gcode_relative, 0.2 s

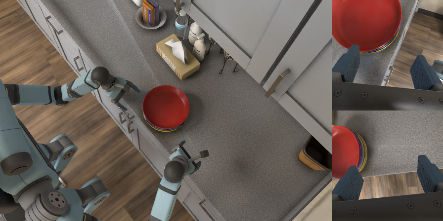R 582 -434 197, 65 19 -74, 0 -97 -25, 94. L 556 -75 163, 35 -61 -71, -94 -25 -25, 88. Camera 247 -610 1452, 28 28 -92, 77 -63 4

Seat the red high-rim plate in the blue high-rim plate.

T1 G91 G1 X0.0 Y0.1 Z0.0
T2 G91 G1 X-2.9 Y28.6 Z9.6 A0.4 B-0.4 C0.0 S93.5
